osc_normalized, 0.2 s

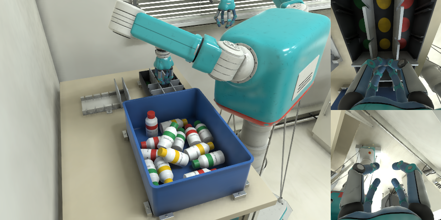R 381 -275 219, -2 -2 -100, -62 -79 3, 42, tips 0 -28 123, 27 0 123, 0 28 123, -28 0 123. L 391 171 74, -2 0 -100, 26 -97 0, 3, tips 0 8 122, 8 0 123, 0 -9 122, -8 0 123. Base. Camera -313 923 693, 54 -58 -60, -74 -68 -1

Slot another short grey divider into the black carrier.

[0.000, 0.000, 0.000, 0.000, 0.000, 0.000, 0.33, 0.000, 0.000, 0.000, 0.000, 0.000, 0.000, 0.000, 0.000, 0.000, 0.000, 0.000, 0.000, 0.000, 0.000, 0.000, 0.000, 0.000, 0.000, 0.88, 0.000, 0.102, 0.049, 0.139, -0.013, 0.075, 0.000, -0.133, 0.075, -0.139, -0.013, 0.075, 0.000, 0.000, 0.000]
